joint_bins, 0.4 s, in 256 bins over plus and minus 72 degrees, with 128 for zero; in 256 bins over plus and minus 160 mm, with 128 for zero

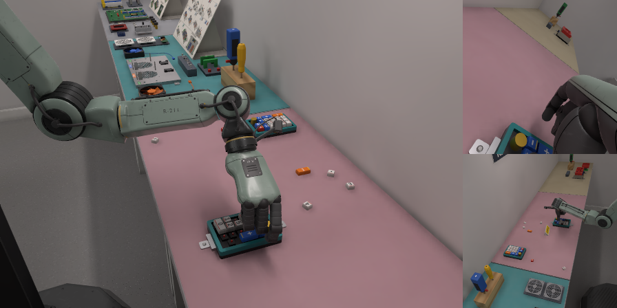R joints -10 21 76 -41 -86 74, 675 -36 43, 4 -9 -99, 41 -91 10, 34, tips 20 20 134, 21 93 136, 8 53 89, -14 48 80. Torso joints 764. Base. Camera 693 -621 603, -12 83 -54, 99 14 0

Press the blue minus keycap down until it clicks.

132 130 123 129 132 127 75 128 128 128 128 128 128 128 128 128 128 128 128 128 128 128 128
